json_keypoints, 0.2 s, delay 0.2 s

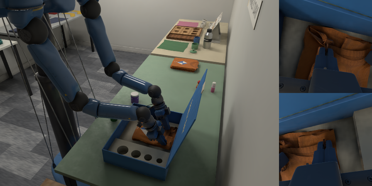R 616 -66 43, 44 20 -87, 0 -97 -23, 5. L 605 54 42, 44 -20 -88, 0 -97 22, 4. Base. Camera 791 -850 881, -31 78 -55, 93 36 -1
{"right": {"points": [562.9, -90.9, 148.3, 616.0, -54.5, 46.3, 615.9, -78.5, 40.6]}, "left": {"points": [553.0, 78.5, 146.8, 605.5, 42.5, 44.4, 605.5, 65.9, 39.0]}, "base": [0.0, 0.0, 0.000]}

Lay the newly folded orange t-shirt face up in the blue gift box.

{"right": {"points": [574.3, -90.0, 158.8, 627.4, -53.8, 56.7, 627.4, -77.9, 51.1]}, "left": {"points": [566.6, 79.4, 158.4, 619.2, 45.5, 55.5, 619.2, 65.0, 51.0]}}
